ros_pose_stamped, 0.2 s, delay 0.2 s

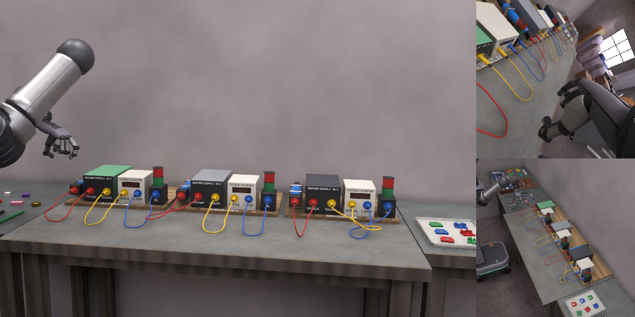R 405 -129 192, -3 0 -100, -8 -100 0, 32, tips 13 9 91, 13 70 92, 6 36 62, -8 34 55. Base. Camera -898 -839 469, 97 14 -19, 15 -99 1
pose: {position: {x: 0.4049, y: -0.1290, z: 0.1919}, orientation: {x: -0.999, y: 0.041, z: 0.016, w: 0.001}}
gripper: {position: 0.0315}
thumb: {thumb_x: 0.0129, thumb_y: 0.0090, thumb_z: 0.0913}
index: {index_x: 0.0129, index_y: 0.0697, index_z: 0.0919}
middle: {middle_x: 0.0055, middle_y: 0.0365, middle_z: 0.0619}
ring: {ring_x: -0.0084, ring_y: 0.0338, ring_z: 0.0555}
base: {forward: 0.0000, left: 0.0000, turn_left: 0.000}

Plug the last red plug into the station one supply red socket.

pose: {position: {x: 0.4036, y: -0.1280, z: 0.1924}, orientation: {x: -0.999, y: 0.042, z: 0.019, w: 0.001}}
gripper: {position: 0.0316}
thumb: {thumb_x: 0.0127, thumb_y: 0.0083, thumb_z: 0.0911}
index: {index_x: 0.0130, index_y: 0.0697, index_z: 0.0919}
middle: {middle_x: 0.0055, middle_y: 0.0365, middle_z: 0.0620}
ring: {ring_x: -0.0084, ring_y: 0.0339, ring_z: 0.0559}
